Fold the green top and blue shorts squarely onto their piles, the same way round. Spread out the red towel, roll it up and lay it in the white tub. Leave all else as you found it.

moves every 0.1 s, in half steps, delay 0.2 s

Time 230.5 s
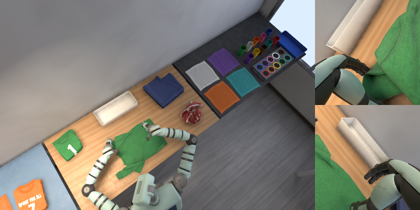C567 R501930380500600500436500577051t513508605i518571605m504571605e587906351 L427969356500600500523500403072t513503604i518419606m503419605e402925265

hold
L497496496
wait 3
Lt500495500i500504500m500505500
hold
Lt500495500
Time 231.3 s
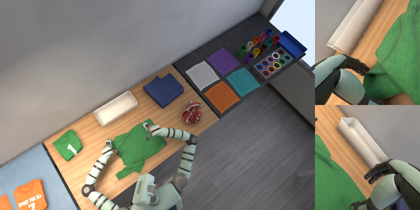C567 R501930380500600500436500577051t513508605i518571605m504571605e587906351 L427969356500600500523500403072t513503604i518419606m503419605e402925264

Lt500495500i500503500m500505500
Lt500495500i500504500m500505500
Lt500495500m500505500
Lt500496500i500504500m500505500
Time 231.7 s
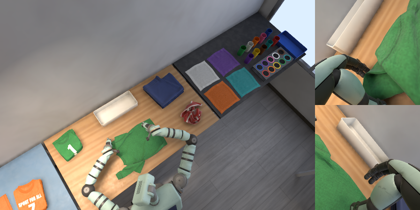C567 R501930380500600500436500577051t513508605i518571605m504571605e587906351 L427969356500600500523500403060t513497605i518424606m503425605e402925264

Lt500496500i500503500m500505500
Lt500496500i500504500m500505500
Lt500496500i500504500m500505500
Lt500496500i500504500m500505500
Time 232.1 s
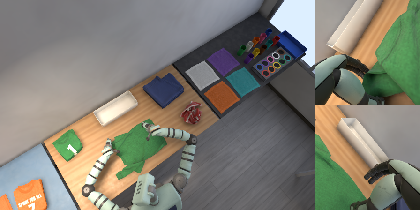C567 R501930380500600500436500577051t513508605i518571605m504571605e587906351 L427969356500600500523500403049t513492605i518428606m503431606e402925264

Lt500496500i500504500m500505500
Lt500496500i500505500m500506500
Lt500496500i500505500m500506500
Lt500496500i500506500m500506500
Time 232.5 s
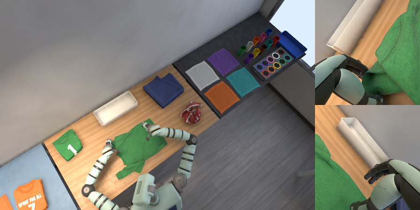C567 R501930380500600500436500577051t513508605i518571605m504571605e587906351 L427969356500600500523500403039t513487605i518433606m503437606e402925264

Lt500496500i500506500m500506500
Lt500496500i500506500m500506500
Lt500495500i500506500m500506500
Lt500495500i500507500m500506500
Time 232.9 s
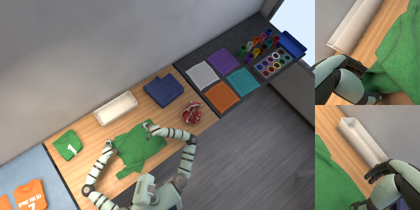C567 R501930380500600500436500577051t513508605i518571605m504571605e587906351 L427969356500600500523500403028t513483605i518440606m503445606e402925264

Lt500495500i500507500m500506500
Lt500495500i500507500m500506500
Lt500495500i500507500m500506500
Lt500494500i500507500m500506500
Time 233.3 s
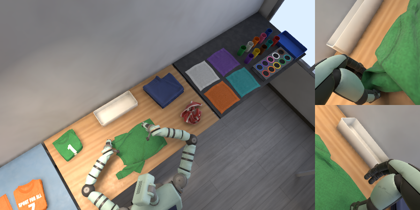C567 R501930380500600500436500577051t513508605i518571605m504571605e587906351 L427969356500600500523500403013t513477605i518449606m503453606e402925264

Lt500494499i500507499m500506499
Lt499494499i500508498m500506499
Lt500494500i500507498
Lt500495500
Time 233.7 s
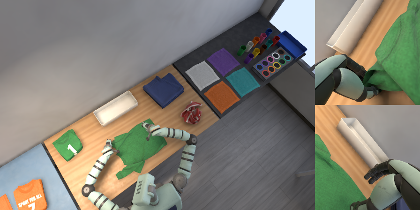C567 R501930380500600500436500577051t513508605i518571605m504571605e587906351 L427969356500600500523500403001t513471604i518457606m503460606e402925264

Lt500493500
Lt501490497i499505498m501504498
Lt502476489i498515493m501509495
Lt505464480i496523487m502513492
Lt505462477i497525485m501514491
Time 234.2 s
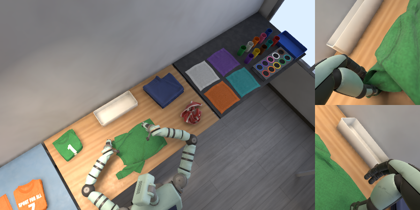C567 R501930380500600500436500577051t513508605i518571605m504571605e587906351 L427969356500600500523500403000t513470606i518458605m503460606e402925264

hold
hold
Lt505463478
hold
hold
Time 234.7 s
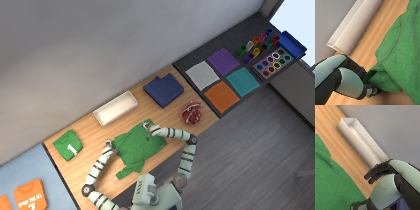C567 R501930380500600500436500577051t513508605i518571605m504571605e587906351 L427969356500600500523500403000t513469605i518459605m503461606e402925264

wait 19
L495486502
L487476507
L487474509
L487472509
L487472509
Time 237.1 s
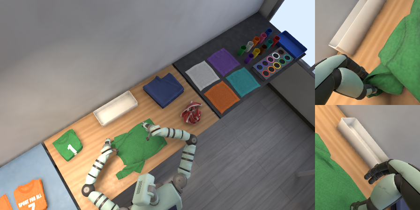C567 R501930380500600500436500577051t513508605i518571605m504571605e587906351 L425966357500600500523500403000t513469605i518459605m503461606e402924265

L487472509502500501500
L491472513502498501500
L497474519500496500500
L500474522500496500500
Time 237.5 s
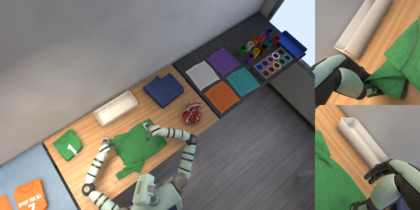C567 R501930380500600500436500577051t513508605i518571605m504571605e587906351 L422961360500600500523500403000t513469605i518459605m503461606e403922266

L500474522502496501500
L499474520502496501500
L499474520500496500500
L500474522500496500500
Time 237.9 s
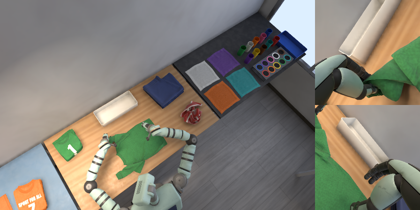C567 R501930380500600500436500577051t513508605i518571605m504571605e587906351 L422956365500600500526500403000t513469605i518459605m503461606e406920270

L500474522502494501500
L501474521
L499474520500496500500
L498474521500496500500
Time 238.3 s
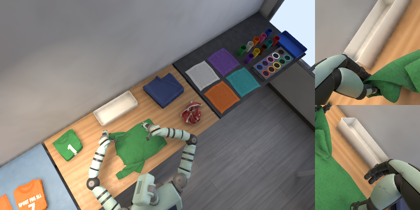C567 R501930380500600500436500577051t513508605i518571605m504571605e587906351 L422950371500600500529500404000t513469605i518459605m503461606e411917275

L499476520502496501500
L500484509
L500492500
hold
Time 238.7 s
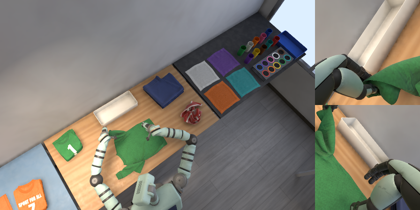C567 R501930380500600500436500577051t513508605i518571605m504571605e587906351 L421946376500600500532500405000t513469605i518459605m503461606e416914280

hold
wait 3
R500500500i500499500
R499516520t500505500i500494500m500495500
R498532539500502500500
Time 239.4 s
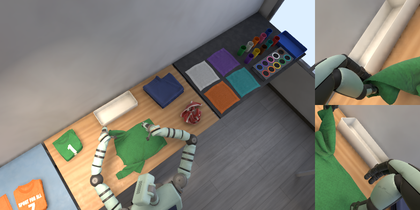C567 R501930380500600500436500577051t513508605i518571605m504571605e587906351 L421946376500600501532501405000t513469605i518459605m503461606e417914280

R496540547i500495500m500495500
R495542549t500503500m500499500
R495542549502502501500t501513498i499492499m500496499
R498540548t500502500i500499500m500499500
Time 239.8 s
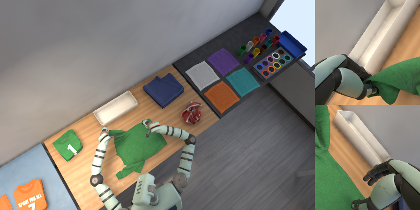C567 R500938389500600499437501577041t513512605i518565605m504566605e585910352 L421946376500600501532501405000t513469605i518459605m503461606e417914280

R498540548t500499500i500501500
R496542547500502500500
R496542547t500497500
R497540546503502499500
